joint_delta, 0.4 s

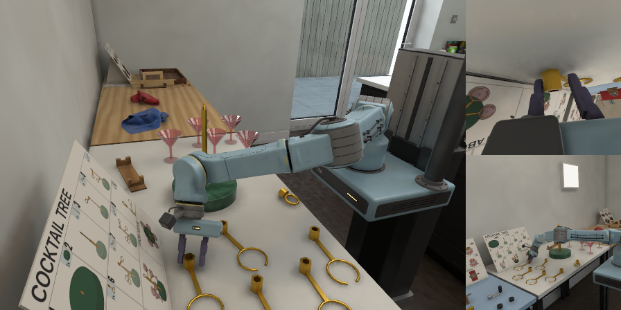R joints -43 83 -70 72 84 90 55, 726 245 22, 25 49 -83, -89 45 0, 36. Torso joints 515. Camera 797 760 524, -30 -85 -43, -95 31 3

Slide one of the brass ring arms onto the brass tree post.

R500499500500499500500464
